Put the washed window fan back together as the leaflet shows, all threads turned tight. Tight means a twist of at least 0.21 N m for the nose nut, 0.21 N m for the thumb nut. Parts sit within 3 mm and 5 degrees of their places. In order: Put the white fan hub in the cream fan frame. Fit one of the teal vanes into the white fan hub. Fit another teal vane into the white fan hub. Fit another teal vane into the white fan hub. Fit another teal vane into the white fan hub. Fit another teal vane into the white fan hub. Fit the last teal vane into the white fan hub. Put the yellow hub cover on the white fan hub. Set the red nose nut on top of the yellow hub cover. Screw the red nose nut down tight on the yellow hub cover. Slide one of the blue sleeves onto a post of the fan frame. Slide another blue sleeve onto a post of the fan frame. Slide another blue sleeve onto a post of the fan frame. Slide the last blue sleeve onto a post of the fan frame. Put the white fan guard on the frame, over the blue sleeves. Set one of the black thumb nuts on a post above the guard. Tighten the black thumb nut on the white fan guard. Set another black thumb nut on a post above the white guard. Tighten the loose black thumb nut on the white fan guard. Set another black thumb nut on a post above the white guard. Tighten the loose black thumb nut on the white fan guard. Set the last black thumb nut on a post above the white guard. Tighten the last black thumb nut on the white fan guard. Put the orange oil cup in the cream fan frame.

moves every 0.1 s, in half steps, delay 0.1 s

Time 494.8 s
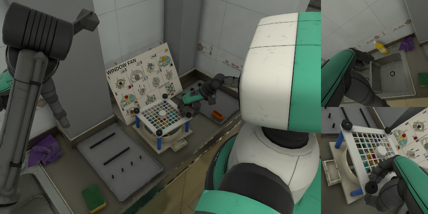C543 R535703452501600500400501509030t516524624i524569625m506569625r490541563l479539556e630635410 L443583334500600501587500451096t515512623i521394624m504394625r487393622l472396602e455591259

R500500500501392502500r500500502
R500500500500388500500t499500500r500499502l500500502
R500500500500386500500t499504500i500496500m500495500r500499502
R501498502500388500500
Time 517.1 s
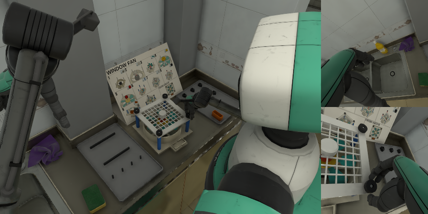C543 R535703452500600500488500599032t511523624i524570625m506572625r490542558l478541552e614663386 L443583334500600501587500451096t515512623i521394624m504394625r487393622l472396602e455591259

Rr500500504l501499506
Rt502500500r500500503
Rr500500502l500499504
Rr500500502
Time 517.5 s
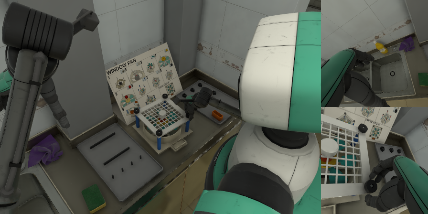C543 R535703452500600500488500599033t515522624i524571625m506571625r490541564l479539559e614663387 L443583334500600501587500451096t515512623i521394624m504394625r487393622l472396602e455591259

Rr500500502
R500494500r500499501
R500476500r500499501
R506458505502498499500t500497500i500503500m500504500
R534464521503488489500t500491500i500509500m500509500
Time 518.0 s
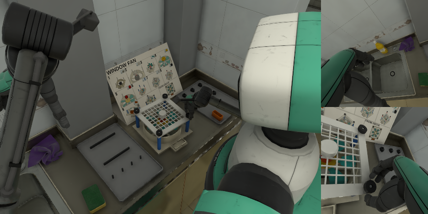C543 R535700452500600500488500599033t515522624i524571625m506571625r490540566l478539560e614663387 L443583334500600501587500451096t515512623i521394624m504394625r487393622l472396602e455591259

R564484539504478480500t500486500i500514500m500514500
R580502549505472475500t500483500i500516500m500517500
R582514550507472475500t500487500i500513500m500513500
R580524549508472477500
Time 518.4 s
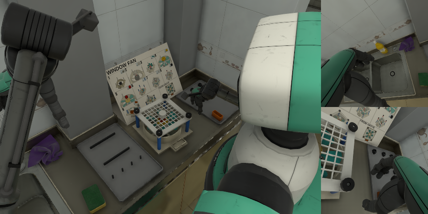C543 R549697461514599504472500596066t515506624i524588625m506588625r490540566l478539560e625655391 L443583334500600501587500451096t515512623i521394624m504394625r487393622l472396602e455591259

R575532548510472476500e546454507
R574540545511472476500e540458507
R571546543514472477500e534464502
R571556541515472479500e527470500
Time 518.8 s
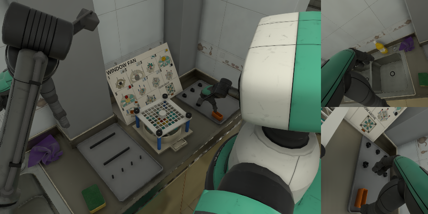C543 R566705471529595515453500588075t515501624i524593625m506592625r490540566l478539560e633646392 L443583334500600501587500451096t515512623i521394624m504394625r487393622l472396602e455591259

R563556537513474481500
R540546521509484487500
R512532507
R500516500
